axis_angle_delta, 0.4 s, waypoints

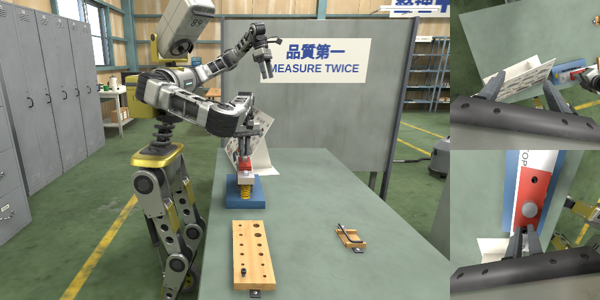R 345 -52 156, 0 1 -100, -84 -54 -1, 12. L 415 254 439, 28 -9 -96, -29 -96 1, 74. Base. Camera 463 -1130 509, -17 94 -30, 98 18 0

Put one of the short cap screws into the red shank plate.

right position: 0.1 -0.2 0.0; rotation: -0.80 -0.52 0.31 0.3; gripper: 2.7
left position: -0.1 0.1 0.0; rotation: 0.47 0.87 0.14 0.9
